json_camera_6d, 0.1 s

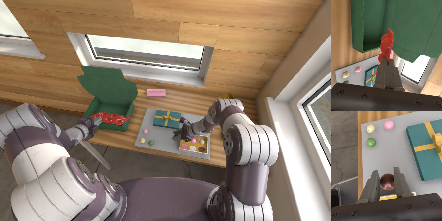R 57 153 913, -67 34 66, 20 -78 59, 31. L -345 52 772, 16 -30 94, 11 -94 -32, 2. Base. Camera 898, 0 -61 -80
{"right": {"position": [0.057, 0.153, 0.913], "rotation": [-0.718, -0.527, -0.455, 0.196, -0.780, 0.594], "gripper": 0.031}, "left": {"position": [-0.345, 0.052, 0.772], "rotation": [-0.981, -0.155, 0.117, 0.111, -0.942, -0.316], "gripper": 0.002}, "base": [0.000, 0.000, 0.000]}

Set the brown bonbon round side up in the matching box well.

{"right": {"position": [0.105, 0.168, 0.901], "rotation": [-0.743, -0.510, -0.433, 0.188, -0.780, 0.597], "gripper": 0.028}, "left": {"position": [-0.344, 0.052, 0.772], "rotation": [-0.981, -0.154, 0.117, 0.111, -0.942, -0.317], "gripper": 0.000}, "base": [0.000, 0.000, 0.000]}
